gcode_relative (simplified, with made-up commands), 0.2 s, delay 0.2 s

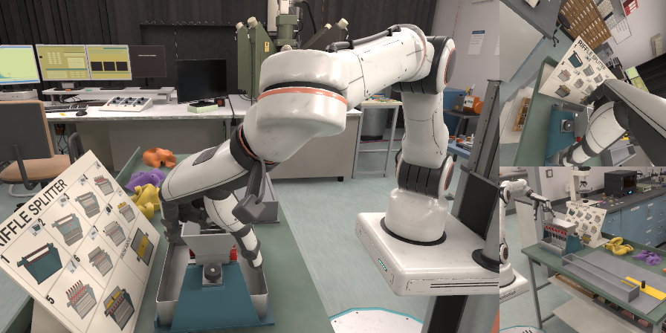R 606 351 219, -8 -29 -95, 91 -42 5, 90, tips 22 -11 176, 22 138 179, 9 62 105, -14 57 94, -31 55 84. Base. Camera 562 785 509, -4 -94 -35, -100 4 1

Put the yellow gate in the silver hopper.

G91 G1 X-0.3 Y-44.9 Z8.6 A1.0 B-0.2 C-2.6 S65.2
M100 (thumb) 0.3 8.2 0.1
M100 (index) 0.0 -3.5 -0.2
